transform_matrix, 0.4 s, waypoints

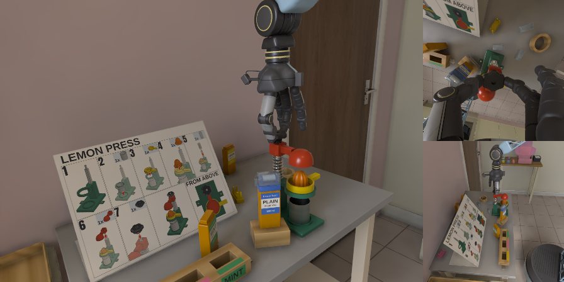R 728 58 246, 0 1 -100, 59 -80 -1, 38, tips 0 -31 175, 30 94 176, 0 30 177, -30 94 176. Base. Camera 80 383 456, 93 -21 -30, -24 -97 -8
matrix: 0.804 0.594 -0.003 0.728 0.594 -0.804 0.005 0.058 0.001 -0.006 -1.000 0.246; gripper: 0.038; thumb: 0.000 -0.031 0.175; index: 0.030 0.094 0.176; middle: 0.000 0.030 0.177; ring: -0.030 0.094 0.176
base: 0.000 0.000 0.000

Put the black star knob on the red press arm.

matrix: 0.989 -0.149 0.000 0.729 -0.149 -0.989 0.006 0.058 -0.001 -0.006 -1.000 0.246; gripper: 0.023; thumb: 0.000 -0.009 0.167; index: 0.030 0.094 0.177; middle: 0.000 -0.005 0.163
